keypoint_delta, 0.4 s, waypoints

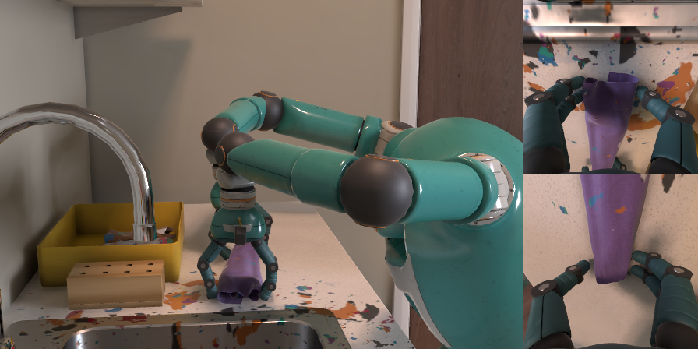R -38 388 1266, 19 98 0, -98 19 -1, 59, tips 0 -39 145, 12 38 147, -12 37 147. L -42 396 1044, 0 100 0, -100 0 -4, 71, tips 0 46 145, 12 -43 146, -12 -43 146. Base. Camera 412, 0 18 98, 100 1 0

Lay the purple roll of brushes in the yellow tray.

R499502500505499500496501500t500500500i500502500m500502500 L501502500489500499508500500t500502500i500494500m500493500 B500500500
